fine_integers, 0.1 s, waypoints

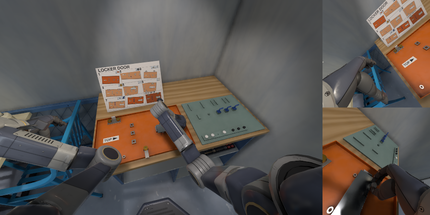R 512 -193 36, 0 0 -100, 7 -100 0, 11, tips 15 33 124, 24 58 125, 6 59 124, -10 43 55, -22 42 51. L 449 351 222, 0 0 -100, -100 0 0, 96, tips 15 12 123, 21 -106 124, 4 -106 125, -13 -107 122, -28 -104 102. Base. Camera 112 -15 666, 67 -13 -73, -19 -98 0
51161,-19251,3556,-31396,-1080,6,1071,1519,3286,12393,2418,5849,12501,570,5865,12392,-1020,4261,5549,-2196,4202,5066,44871,35097,22242,22209,-22214,-36,9600,1503,1198,12309,2111,-10566,12424,401,-10619,12530,-1255,-10691,12154,-2815,-10436,10223,0,0,0

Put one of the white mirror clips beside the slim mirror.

51161,-19251,3156,-31377,-1102,24,0,1610,4011,12195,2282,5273,12353,566,5594,12264,-1055,4207,5609,-2141,4160,5096,44919,35026,22210,22215,-22221,-28,9600,1503,1198,12309,2111,-10566,12424,400,-10619,12530,-1255,-10691,12154,-2815,-10436,10223,-28,-10,-6
